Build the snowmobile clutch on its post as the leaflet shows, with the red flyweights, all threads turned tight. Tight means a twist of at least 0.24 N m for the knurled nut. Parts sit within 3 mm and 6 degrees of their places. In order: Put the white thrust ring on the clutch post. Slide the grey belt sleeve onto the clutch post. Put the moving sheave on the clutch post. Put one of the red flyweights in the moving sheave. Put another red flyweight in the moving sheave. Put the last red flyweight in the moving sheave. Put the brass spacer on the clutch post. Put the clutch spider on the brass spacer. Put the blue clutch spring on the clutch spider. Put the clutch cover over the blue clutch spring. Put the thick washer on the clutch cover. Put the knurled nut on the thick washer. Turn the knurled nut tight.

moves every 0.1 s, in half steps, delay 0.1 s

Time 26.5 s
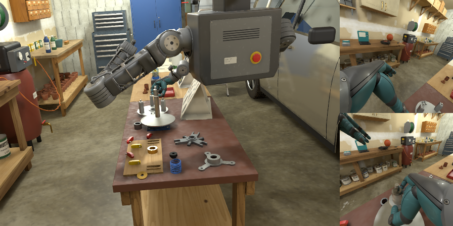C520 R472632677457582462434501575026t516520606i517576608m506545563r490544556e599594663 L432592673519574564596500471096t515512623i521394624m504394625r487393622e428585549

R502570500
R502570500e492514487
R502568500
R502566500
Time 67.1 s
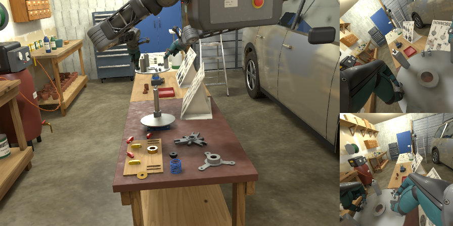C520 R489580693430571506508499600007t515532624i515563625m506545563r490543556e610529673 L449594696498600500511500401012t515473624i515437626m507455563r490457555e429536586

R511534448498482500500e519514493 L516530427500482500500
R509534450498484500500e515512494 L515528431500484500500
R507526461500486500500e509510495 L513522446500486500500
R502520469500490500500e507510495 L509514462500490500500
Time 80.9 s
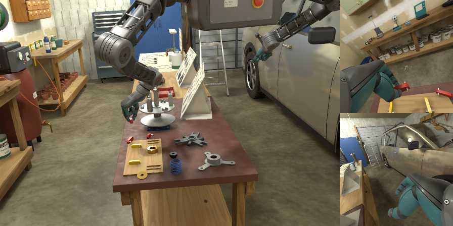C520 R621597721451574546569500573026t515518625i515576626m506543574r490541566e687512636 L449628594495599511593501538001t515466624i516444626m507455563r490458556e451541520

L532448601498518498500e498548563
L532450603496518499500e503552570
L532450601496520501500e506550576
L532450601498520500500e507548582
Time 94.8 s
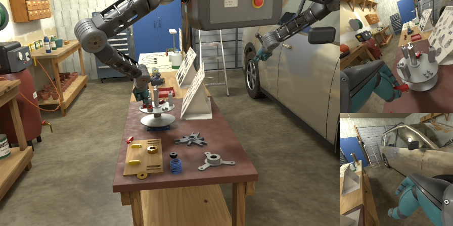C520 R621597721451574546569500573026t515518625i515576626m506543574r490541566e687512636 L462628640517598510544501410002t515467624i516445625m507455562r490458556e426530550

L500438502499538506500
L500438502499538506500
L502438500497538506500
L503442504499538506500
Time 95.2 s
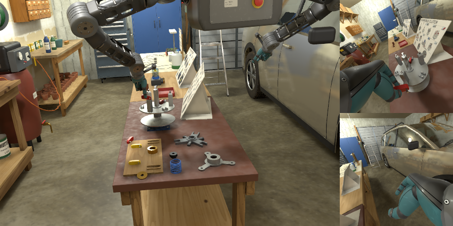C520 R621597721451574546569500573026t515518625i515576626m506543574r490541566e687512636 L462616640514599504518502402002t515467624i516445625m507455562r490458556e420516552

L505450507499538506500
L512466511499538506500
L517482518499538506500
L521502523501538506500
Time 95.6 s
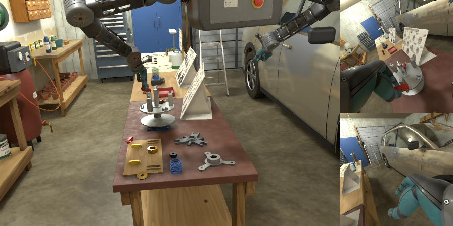C520 R621597721451574546569500573026t515518625i515576626m506543574r490541566e687512636 L464607641509600500491501400002t515467624i516445625m507455562r490458556e417507553

L528520531503538506500
L533530534503540506500
L535536536503540506500
L533536536505538505500
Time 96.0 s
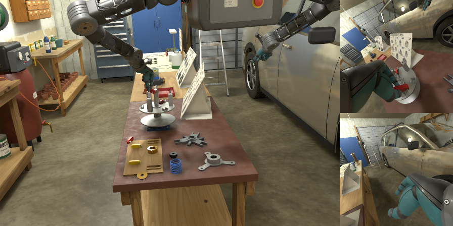C520 R621597721451574546569500573026t515518625i515576626m506543574r490541566e687512636 L470611648505600499464501407002t515467624i516445625m507455562r490458556e418515557

L533536534505538507500
L533536534503538508500
L533536536503538508500
L533538536503538506500e516534558
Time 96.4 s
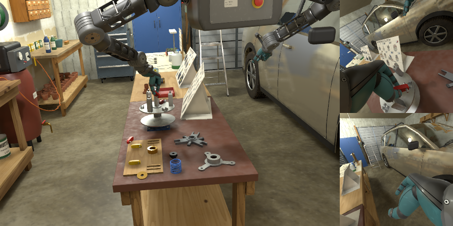C520 R621597721451574546569500573026t515518625i515576626m506543574r490541566e687512636 L476619655501600501440501420002t515467624i516445625m507455562r490458556e421525566

L533538534503538506500
L528532531503536506500
L523524523503528506500
L514516516503518504500t503486496i502512496r500499500
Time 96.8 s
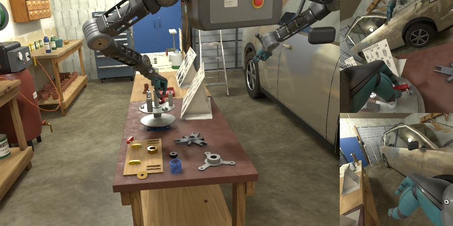C520 R621597721451574546569500573026t515518625i515576626m506543574r490541566e687512636 L483626661498600503421500438002t515467624i516445625m507455562r490458556e425532578

hold
hold
hold
hold
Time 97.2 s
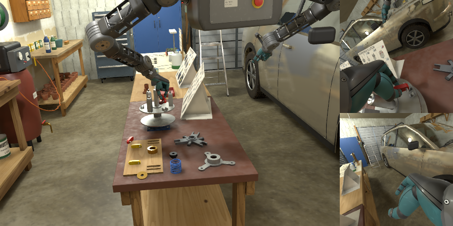C520 R621597721451574546569500573026t515518625i515576626m506543574r490541566e687512636 L484628663497600504418500443001t516465624i516444626m507455562r490457556e427535581

hold
hold
Lt502488496i503514494
hold
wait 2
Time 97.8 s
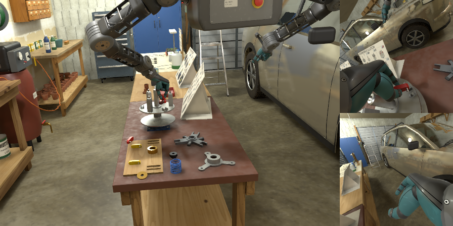C520 R621597721451574546569500573026t515518625i515576626m506543574r490541566e687512636 L484628663497600504418500443001t516466624i517444625m507455562r490457556e427535581

L499516504499502496500
L495530509499502494500
L493536511499502492500
L495528511499502492500
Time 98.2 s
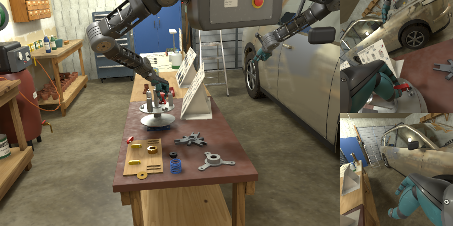C520 R621597721451574546569500573026t515518625i515576626m506543574r490541566e687512636 L484631664499600504418502443001t516466624i518444625m507455562r490457556e428536582

L497518504
L500506502
hold
hold
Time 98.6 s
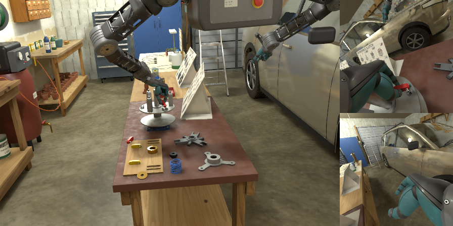C520 R621597721451574546569500573026t515518625i515576626m506543574r490541566e687512636 L483635665503600503417504444001t516466624i518444625m507455562r490457556e430539583

hold
L498504500500488500500
L496508501500478500500
L496508499500482500500
L498506498
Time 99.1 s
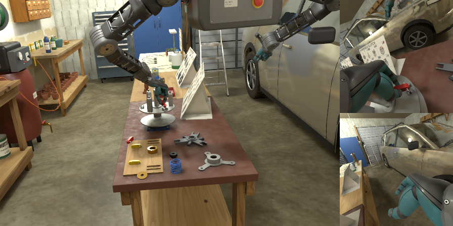C520 R621597721451574546569500573026t515518625i515576626m506543574r490541566e687512636 L483635665502600504422504438001t516466624i518444625m507455562r490457556e430539582

L500506500
L502506500
L502508500
L500510500500498500500
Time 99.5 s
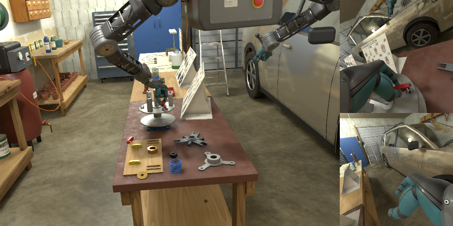C520 R621597721451574546569500573026t515518625i515576626m506543574r490541566e687512636 L483637665502600504424504436001t516466624i518444625m507455562r490457556e430540582

L500512500
L498512500
L498516502
L499518504
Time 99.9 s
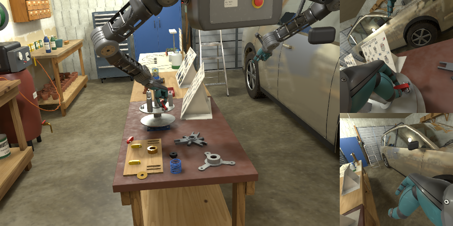C520 R621597721451574546569500573026t515518625i515576626m506543574r490541566e687512636 L483639665502600504424504435001t516466624i518444625m507455562r490457556e431541582

L499516504
L498510502
Lt503487496i501512496
hold
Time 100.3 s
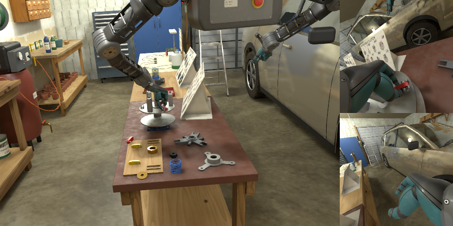C520 R621597721451574546569500573026t515518625i515576626m506543574r490541566e687512636 L482642666502600504424504435001t516466624i518444625m507455562r490457556e433543583

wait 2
Lt501493498i500507498
L500500500t500499500i500500499
Lt500502500i500498500
Lt500504500i500496500
Lt500507500i499492500m500500502r500501502
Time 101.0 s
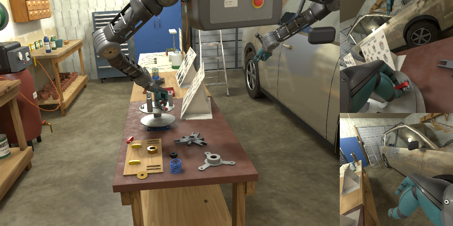C520 R621597721451574546569500573026t515518625i515576626m506543574r490541566e687512636 L482642666502600504424504435004t516467624i517442626m507455562r490457556e432543583

Lt500505500m500501507r500502506
L500498500t500501500i499496500m500501505r500503507
L500494500i499499500m500502505r500501506
L500476500t499499500m500502504r500500504
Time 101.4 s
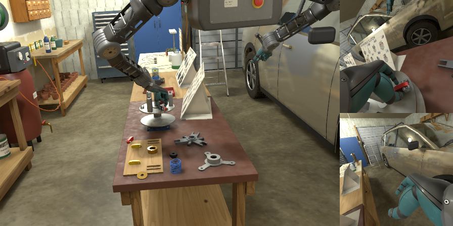C520 R621597721451574546569500573026t515518625i515576626m506543574r490541566e687512636 L482642666502600504424504435012t516473624i516435626m507456568r490459561e432543583

L500456500
L500444500m500500502e475466495
L500442500m500499502
L500442500
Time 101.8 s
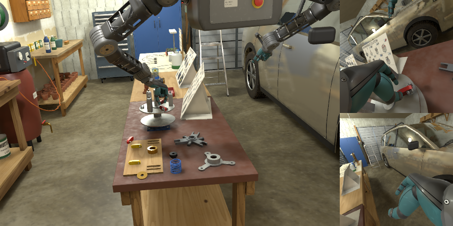C520 R621597721451574546569500573026t515518625i515576626m506543574r490541566e687512636 L482635666502600504424504435011t515472624i515435626m507458571r490459565e429538582

L500442500
L500442502m500499501
L500440502r500500501
L502442500m499499501
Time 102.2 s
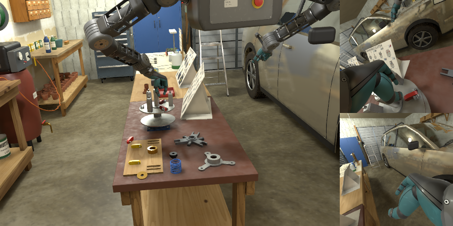C520 R621597721451574546569500573026t515518625i515576626m506543574r490541566e687512636 L482623666502600504424504435011t515472624i515435626m507457573r490459565e425532580

L502442500
L500448500
L500454500
L502474498
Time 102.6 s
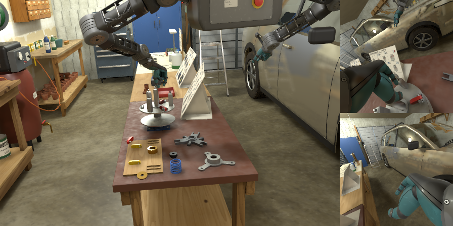C520 R621597721451574546569500573026t515518625i515576626m506543574r490541566e687512636 L482611666502600504424504435011t515472624i515435626m506457574r490459566e422527578

L500490500
hold
hold
B500500502
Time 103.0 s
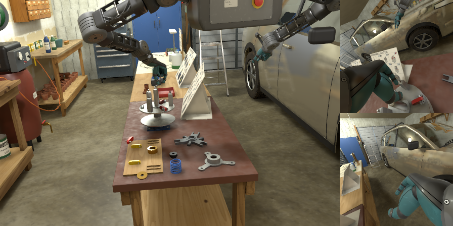C520 R621597721451574546569500573026t515518625i515576626m506543574r490541566e687512636 L482608666502600504424504435011t515472624i515435626m506457574r490459566e422526577

B499500507
B498501514
B497501522
B496501531
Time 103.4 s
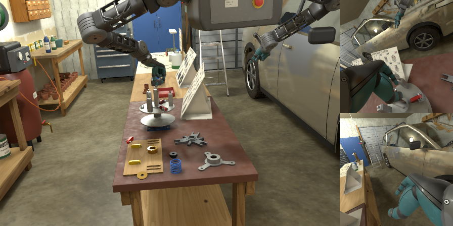C520 R617597722450574545567500575026t515518625i515576626m506543574r490541566e686512638 L480608663502600504426504433011t515472624i515435626m506457574r490459566e422526574

B495501538
B493501545
B492502552
L502500500 B492503559
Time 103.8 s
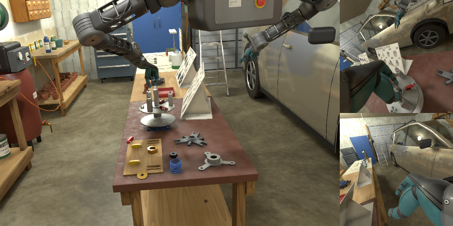C520 R600597726445574539558500582026t515518625i515576626m506543574r490541566e679512649 L471607651502600504434504425011t515472624i515435626m506457574r490459566e423526558

B491504565
B490504570
B489505574
B489506578
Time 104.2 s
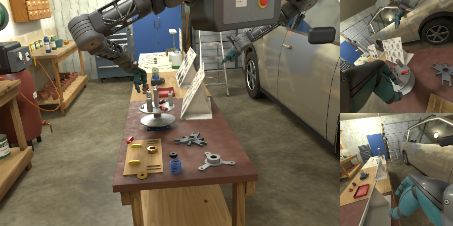C520 R575597727440574529544500590026t515518625i515576626m506543574r490541566e664512665 L459607632501600504447504415011t515472624i515435626m506457574r490459566e428526530

B488508582
B488509585
B488509586
B489510588
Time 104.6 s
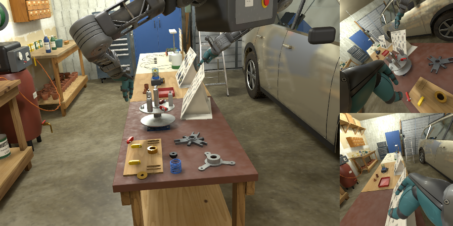C520 R533597719434574512519500598026t515518625i515576626m506543574r490541566e639512681 L446607597500600504471504404011t515472624i515435626m506457574r490459566e440526495

B489511588
B490512589
B491512587
B492512586
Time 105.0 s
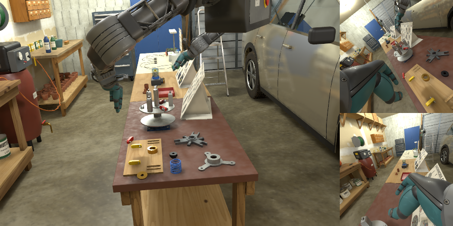C520 R495597701433574495494500600026t515518625i515576626m506543574r490541566e607512690 L441608562499600504496504400011t515472624i515435626m506457574r490459566e461526461

B493512583
B494512581
B495512577
B496511572
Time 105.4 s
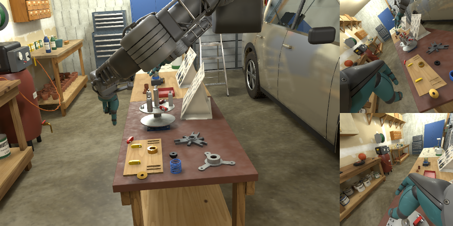C520 R463597676436574480470500595026t515518625i515576626m506543574r490541566e574512692 L443607528498600504520504402011t515472624i515435626m506457574r490459566e488526434

B497510567
B498509562
B498509556
B499508549
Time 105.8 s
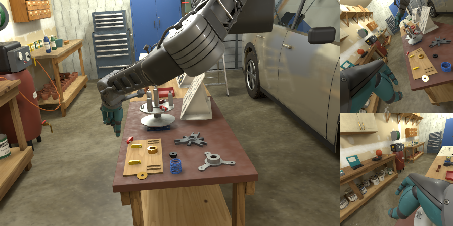C520 R441597651441574468453500588026t515518625i515576626m506543574r490541566e546512688 L450607502497600503538504407011t515472624i515435626m506457574r490459566e512526418

B499506542
B500504534
B500503527
B500503519
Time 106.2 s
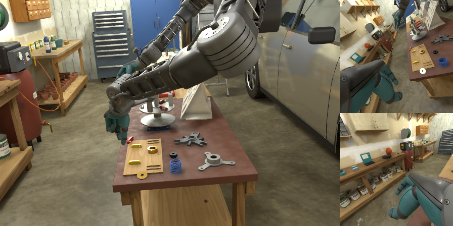C520 R430597634445574462443500582026t515518625i515576626m506543574r490541566e529512682 L456608487497600503548504412011t515472624i515435626m506457574r490459566e529526410

B500502511
hold
hold
hold
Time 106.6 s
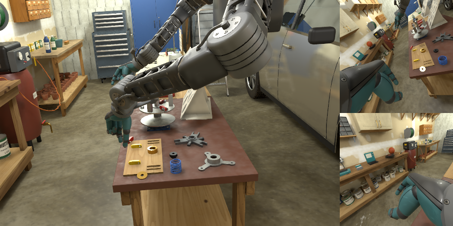C520 R428597630446574460441500581026t515518625i515576626m506543574r490541566e524512680 L457607484497600503550504414011t515472624i515435626m506457574r490459566e534526408

hold
hold
R504526501505494495500t500506500i500494500 L497498490504490497500
R510554503511486490500 L493496481507478495500
R514580500517478488500t500502499i500498499 L492494473509470495500
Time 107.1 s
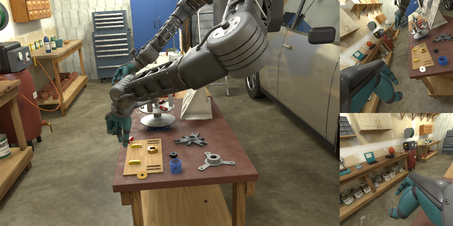C520 R428599630447575461440500580024t515520625i515574626m506543574r490541566e523513680 L457607484497600504552504415011t515472624i515435626m506457574r490459566e534525408

R516590502520476485500t500508498i501492498m500500499r500500499 L492494471511466494500
R517596504522476485500t500501500i500498500m500500501r500500501 L492494469511464494500
R519596504520476485500m500500501r500500501 L490492469511464492500
R517594504520476483500i499502501e475534477 L490492469511464492500
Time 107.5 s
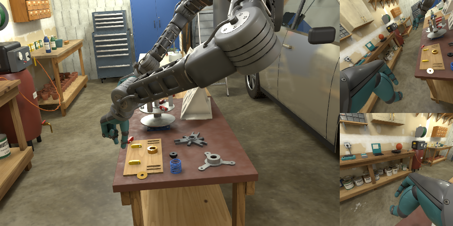C520 R432617631462585464428497569013t515527624i516567625m506543573r490540565e520520677 L455606478500599511571508430011t515472624i515435626m506457574r490459566e538523406

R517594504520474483500e470534474 L490494469511464494500
R514594502520474485500 L490494469511464494500
R518596502522476485500 L492494469513464492500
R518596502522476485500 L490494469513464492500
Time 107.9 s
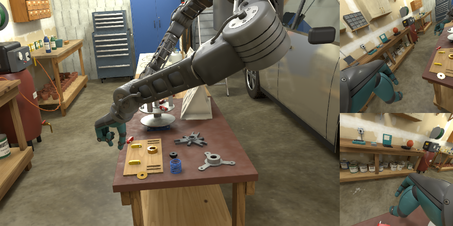C520 R435637632477593471416497554017t515524624i515569626m506543574r490541566e515527671 L453605472501598519587508451011t515472624i515435626m506457574r490459566e541521404

R516590502520478485500 L490494467511464494500
R514572502517482488500e475532465 L490494469511464494500
R508550501511486490500 L492494471511464492500
R502526502 L492492469511464492500
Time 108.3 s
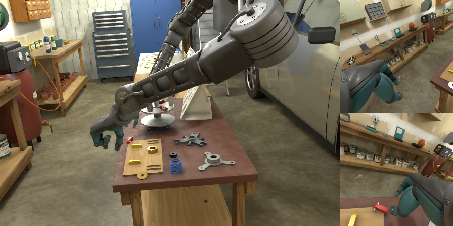C520 R440655632491598481408499540017t515524625i515569626m506543574r490541566e510536664 L451603466500596527597507476011t515472624i515435626m506457574r490459566e544520403

L492492469511466494500
L494494471512466498500
L492494471512464500500
L494494471512464502500
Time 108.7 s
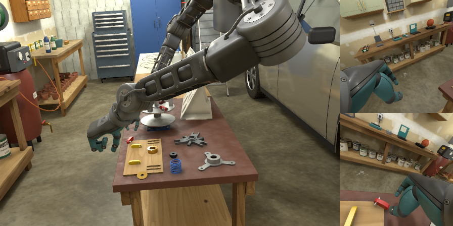C520 R440659632494598483407500537017t515524625i515569626m506543574r490541566e509538662 L449602460496594535600504501011t515472624i515435626m506457574r490459566e547519403

L494494471513464504500
L494494471513464506500
L494496471511464507500
L494496471511464507500
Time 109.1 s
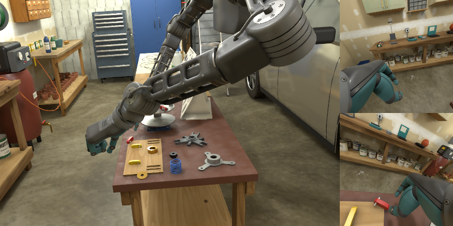C520 R440659632494598483407500537017t515524625i515569626m506543574r490541566e509538662 L447600454484590541596505527011t515472624i515435626m506457574r490459566e552520403

L492494473513464506500e519512504
L492494473513462506500e517514506
L492494473511462507500
L494496473511464507500
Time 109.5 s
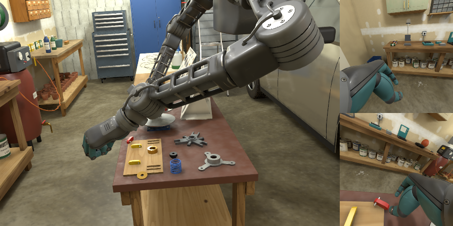C520 R440659632494598483407500537017t515524625i515569626m506543574r490541566e509538662 L445599448469586542586506551011t515472624i515435626m506457574r490459566e556522403

L494496473511464507500
L494494471511464507500
L494494473513464508500
L494496473513464508500
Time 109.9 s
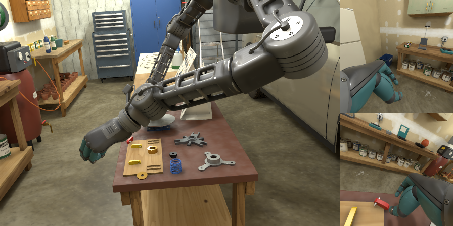C520 R440659632494598483407500537017t515524625i515569626m506543574r490541566e509538662 L443598442455581539570504572011t515472624i515435626m506457574r490459566e560527406

L495496474511464507500
L495496478509472505500e504526514
L496498484506480503500e501516508
L497498490502488502500
